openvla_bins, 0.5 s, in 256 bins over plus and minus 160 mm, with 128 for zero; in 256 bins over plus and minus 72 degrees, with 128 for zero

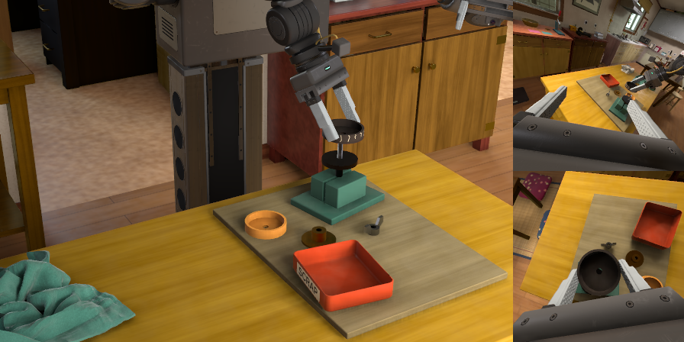R 154 -81 1542, 43 89 13, -55 38 -74, 71. L 457 -278 1671, -34 67 -66, -94 -24 23, 110. Base. Camera 812, 0 -89 -45

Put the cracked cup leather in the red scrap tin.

123 199 65 127 122 125 163 128 128 128 128 128 128 255 128 128 128
